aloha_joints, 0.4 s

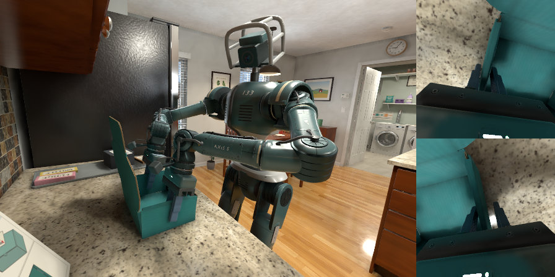R joints 73 23 -86 95 60 -83 71, 496 -53 955, 25 1 -97, 2 -100 0, 35. L joints 64 41 -75 103 57 -86 61, 495 178 957, 25 3 -97, 3 -100 -3, 22. Torso joints 483. Base. Camera 672 625 1266, -54 -82 -19, -84 54 3
[1.117, 0.722, -1.306, 1.804, 1.001, -1.503, 1.062, 0.20, 1.269, 0.403, -1.508, 1.652, 1.054, -1.451, 1.244, 0.32, 0.483, 0.000, 0.000, 0.000]

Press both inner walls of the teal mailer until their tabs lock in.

[1.069, 0.758, -1.334, 1.877, 0.839, -1.417, 1.125, 0.20, 1.254, 0.430, -1.570, 1.730, 0.896, -1.386, 1.348, 0.20, 0.483, 0.000, 0.000, 0.000]
